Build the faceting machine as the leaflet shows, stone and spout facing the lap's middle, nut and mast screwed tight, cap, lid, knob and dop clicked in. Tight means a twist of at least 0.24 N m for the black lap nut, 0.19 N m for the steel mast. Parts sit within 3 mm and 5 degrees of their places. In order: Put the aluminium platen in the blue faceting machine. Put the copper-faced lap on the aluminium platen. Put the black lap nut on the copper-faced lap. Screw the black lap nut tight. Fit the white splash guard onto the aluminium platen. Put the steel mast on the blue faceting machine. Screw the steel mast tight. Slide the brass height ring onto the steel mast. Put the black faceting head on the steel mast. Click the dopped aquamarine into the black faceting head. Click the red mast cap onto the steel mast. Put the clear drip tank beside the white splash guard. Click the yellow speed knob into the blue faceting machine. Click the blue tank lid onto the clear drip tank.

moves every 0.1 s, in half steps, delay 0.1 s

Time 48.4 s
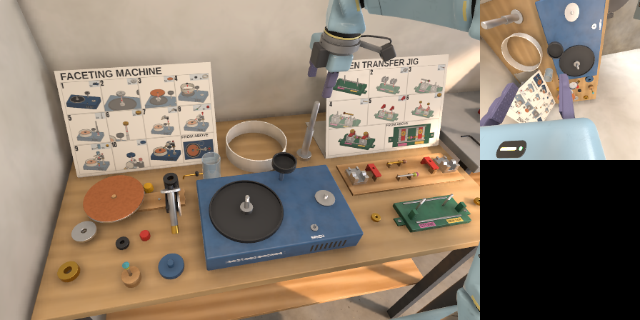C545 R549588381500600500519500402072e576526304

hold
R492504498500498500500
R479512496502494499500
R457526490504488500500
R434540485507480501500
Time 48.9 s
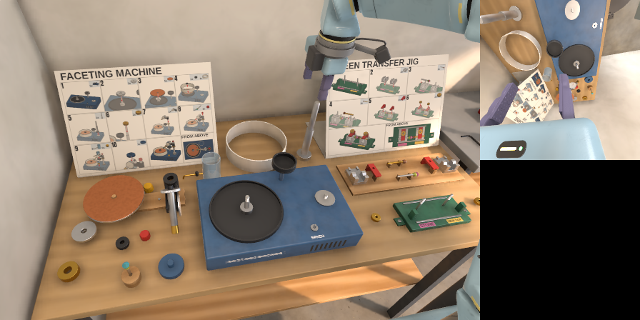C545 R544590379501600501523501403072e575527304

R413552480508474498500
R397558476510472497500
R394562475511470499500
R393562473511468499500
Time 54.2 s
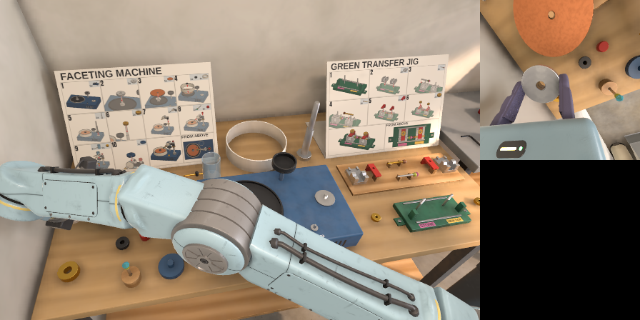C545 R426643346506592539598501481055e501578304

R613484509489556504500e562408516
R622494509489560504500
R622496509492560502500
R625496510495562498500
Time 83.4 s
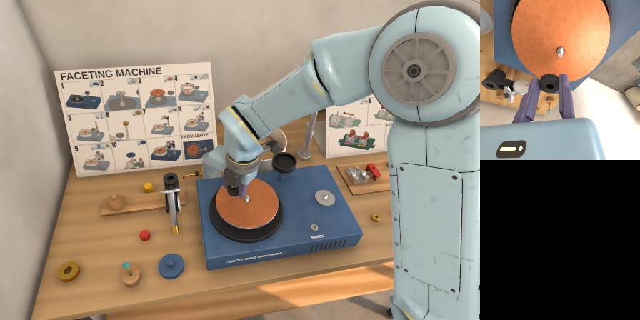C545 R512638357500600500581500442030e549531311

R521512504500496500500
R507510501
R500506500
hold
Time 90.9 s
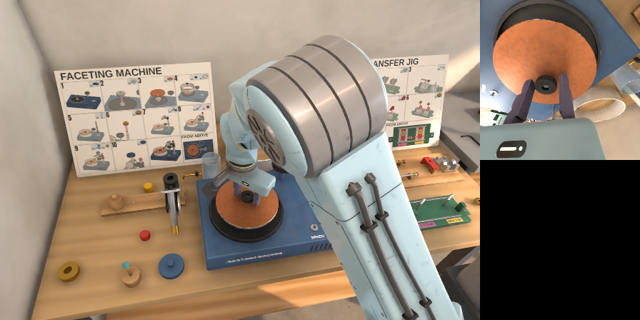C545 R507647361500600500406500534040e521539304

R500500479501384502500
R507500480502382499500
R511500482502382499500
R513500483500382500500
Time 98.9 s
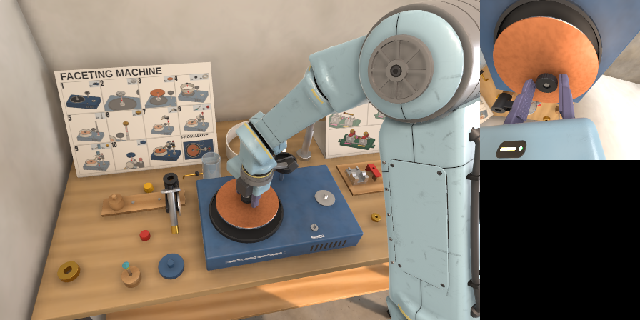C545 R516648356500600500575500433040e548534315

R495500507500486500482
R491500500500524500500
R493500495500556500500
R491500492500586500500
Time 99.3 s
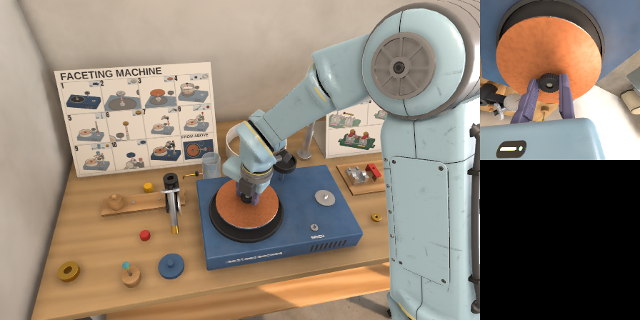C545 R515648357500600500574500433030e546534315

R486500492500608500500
R483500494500618500500
R482500496498618501490
R482500501498618501500
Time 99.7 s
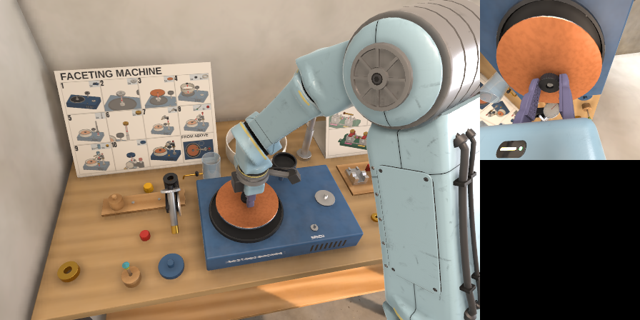C545 R512648356500600500504500400030e539534310

R481500504498616501500
R483500507498616501500
R485502511498620501500
R486502512498618501500
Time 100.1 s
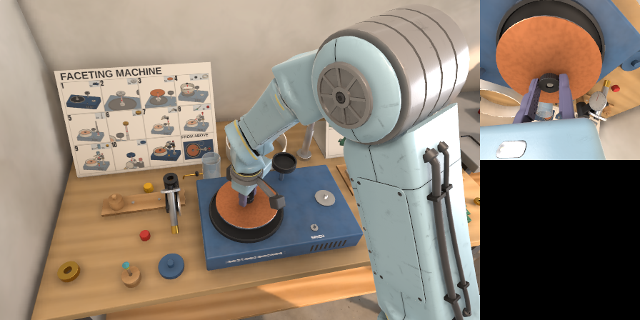C545 R509648357500600500425500433030e530536307

R490502515498616501500
R493502516498618501500
R497502515498618501500
R502502515498618501500
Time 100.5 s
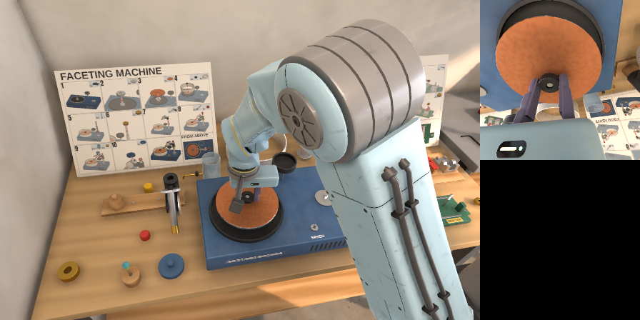C545 R508648360501600500401501515030e521539304

R503502514498620501500
R507502512498620501500
R510502510498618501500
R513504506498616501500
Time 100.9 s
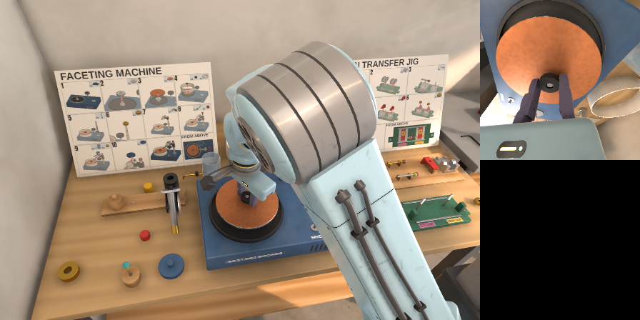C545 R510648363500600500449500586030e512544301

R513504502498618501500
R513504499497620499500
R513504495497618499500e453532483
R511504491497618499500
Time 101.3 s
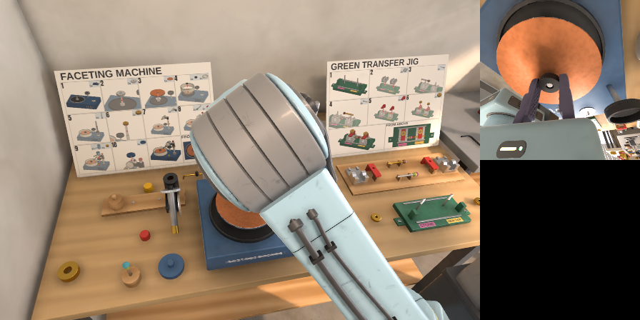C545 R513648363500600500534500594030e503550298

R509504488497620499500
R508504486497618499500
R505506484497618499500
R501506481497620499500
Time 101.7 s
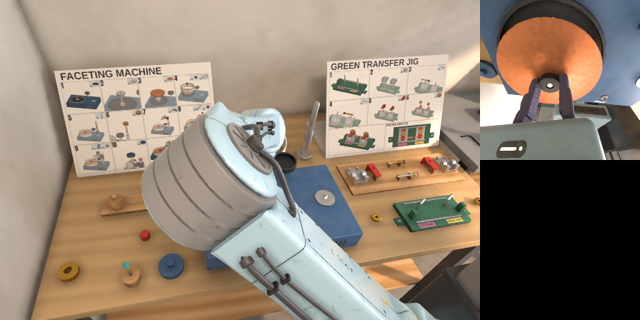C545 R516647361500600500595500533030e492560292

R496506481497616499500
R496506484497600499500
R493506488497578499500
R495506491497546499500
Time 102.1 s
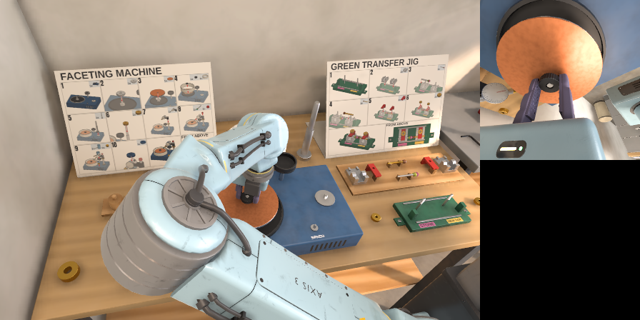C545 R516647358500600500590501455030e482571288

R495506496497516499500
hold
hold
R501506493497500499510
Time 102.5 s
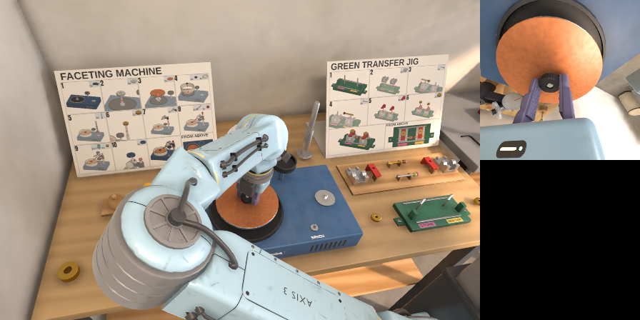C545 R515647358500600501583501444030e481573288

R503506494497494499500
R507506496500468500500
R507500508500440500500
R506498515500412500500
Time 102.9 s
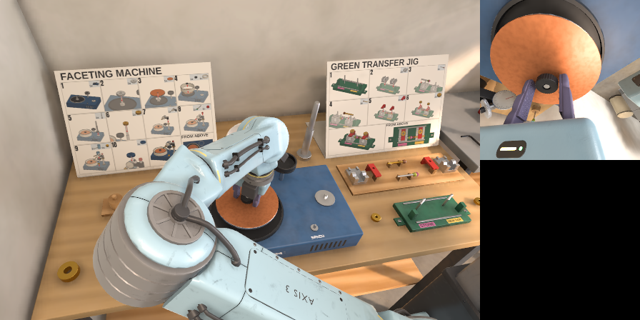C545 R516648358500600500593500464040e484569289

R504500519501394502500
R499498519501386502500
R495498519501384502500
R490498519503384501500
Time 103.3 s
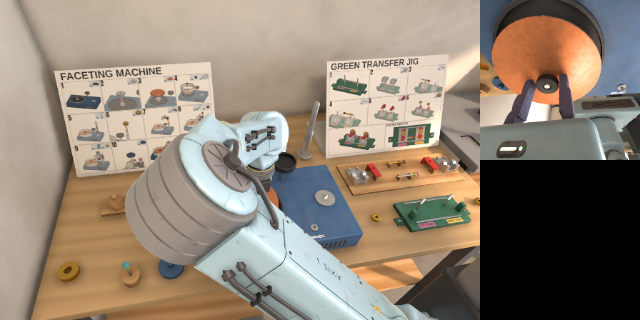C545 R516648362500600500589501545040e495557295

R487498517503382501500e556454526
R484498512500384500500e555458524
R482498508500384500500
R479500503501382502500
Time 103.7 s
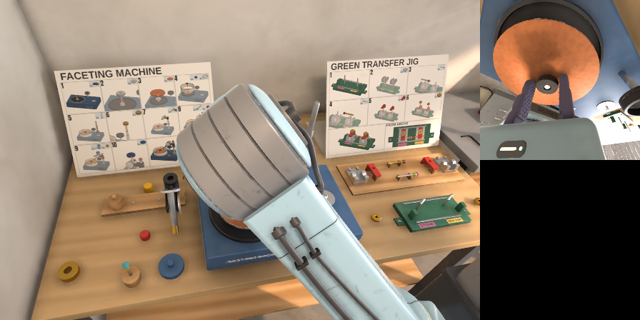C545 R513648364500600500521500598040e506548300

R480500497501384502500
R481498495503382501500
R483498491502384499500
R486500487500386500500
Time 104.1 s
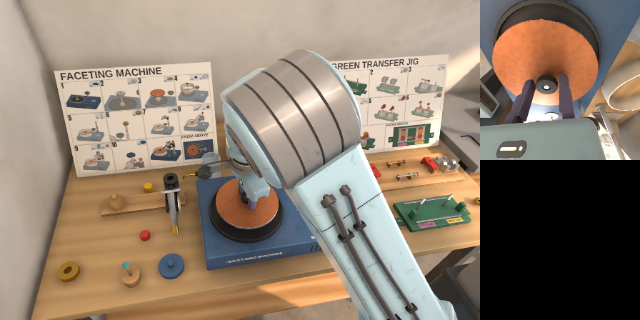C545 R509648363500600500437500578040e515542303

R488500484500384500500
R492498482500384500500
R495498480501384502500
R503500480501384502500
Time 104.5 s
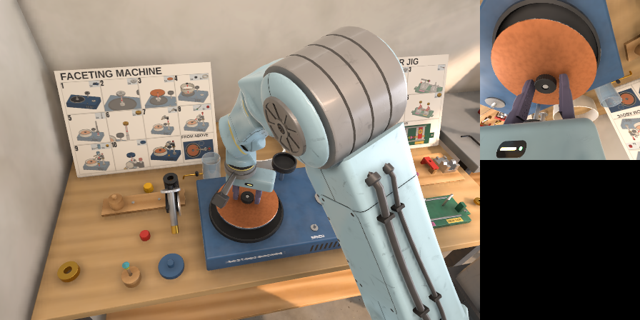C545 R507648360500600500400500502040e524538306

R507500480502382499500
R509500483502386499500
R513500486500386500500
R516500488501384502500
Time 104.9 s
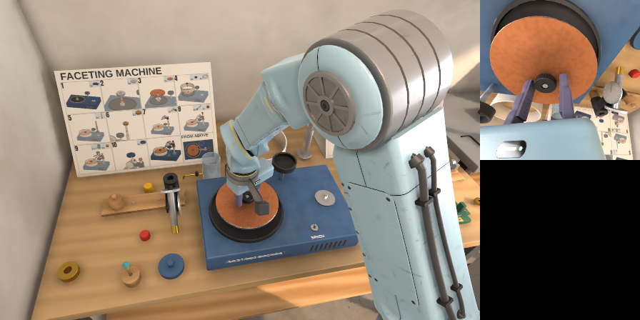C545 R509648356500600500436500423040e533535308

R518500492501384502500
R520500495502384499500
R521500500502384499500
R519498505500384500500
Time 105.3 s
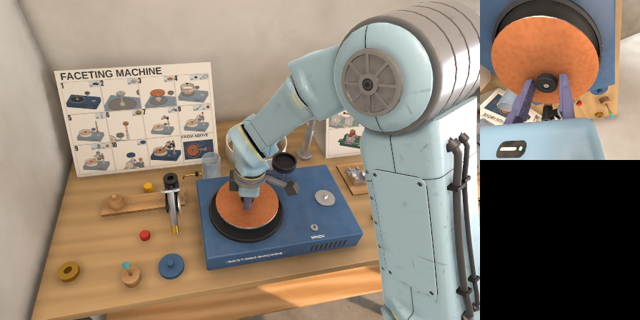C545 R513648355500600500519500402040e541534311

R519500510500388500500
R515500510501404502500
R509500508500426500500
R502500508500458500500
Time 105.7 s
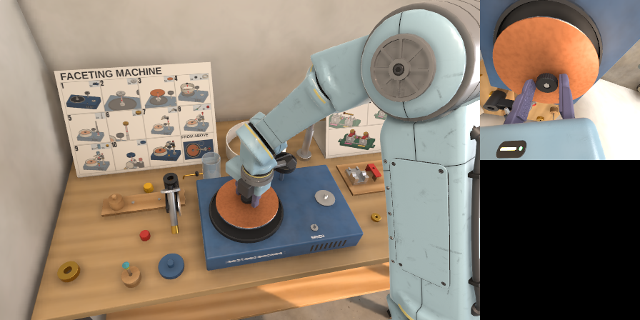C545 R516648356500600500579500439040e548534315

R494500506500490500482
R493500499500528500500
R493500495500560500500
R489500493498588501500
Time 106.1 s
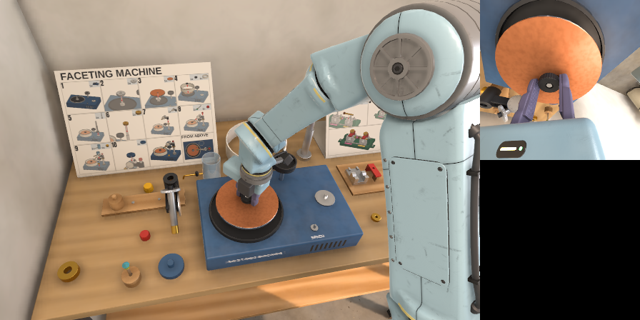C545 R515648357500600500568500427031e546534315

R486500492498608501500
R484500495500616500500
R483500498500618500500
R482500501498616501500
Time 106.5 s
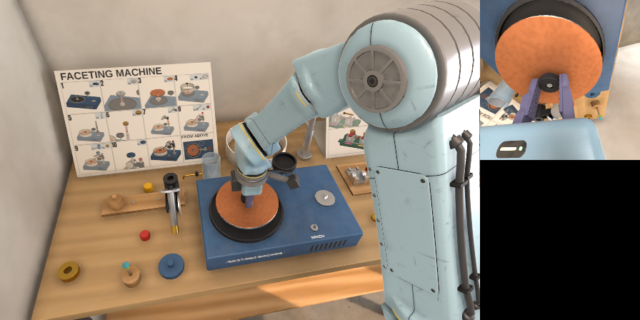C545 R512648356500600500491500400030e539534311

R484500504498618501500
R483500507497618499500
R485502511497618499500
R489502513498616501500
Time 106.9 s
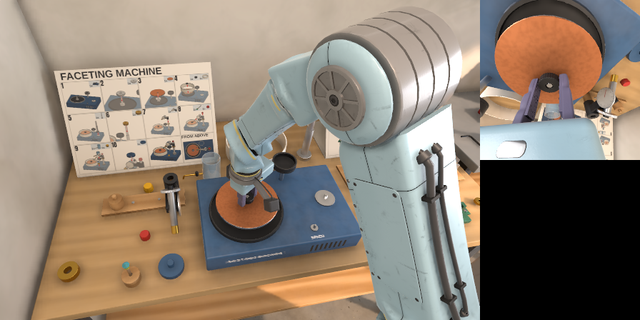C545 R509648357500600500417500444030e530536307

R492502514498618501500
R494502515498616501500
R497502515498616501500
R502502515498616501500
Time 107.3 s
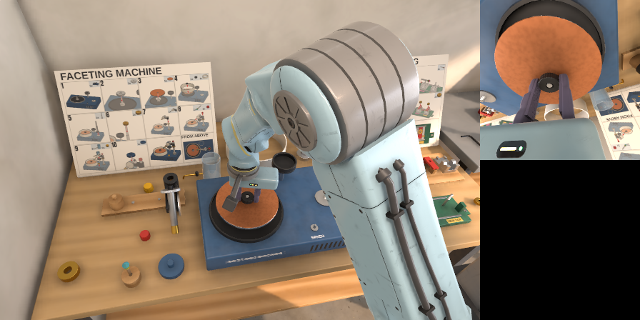C545 R509648361500600500404500529030e522539305

R505502513500618500500
R509502511499618498500
R509504508497618499500
R512504505498616501500
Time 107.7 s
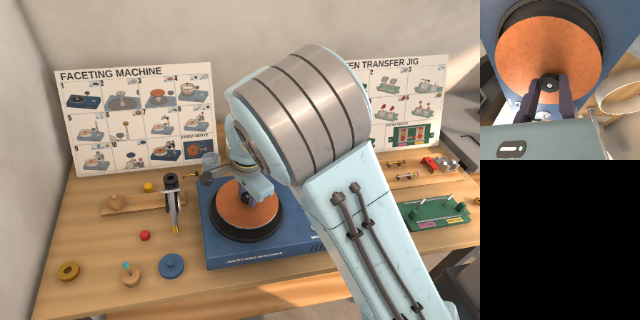C545 R511648363500600500462500592030e513544302

R513504502498616501500
R512504498497620499500
R513504495497618499500
R511504491497618499500
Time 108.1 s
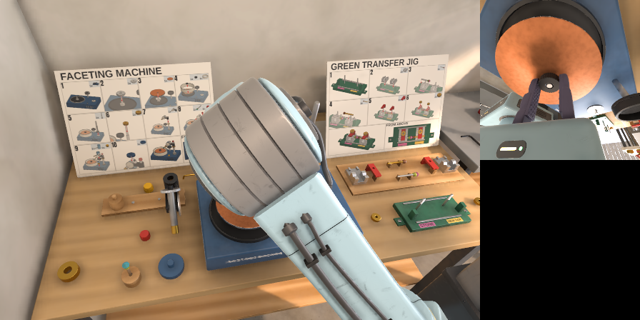C545 R514648363500600500547500588030e502550297

R509504488498616501500
R506504485498620501500
R505504484497618499500
R499506482497618499500
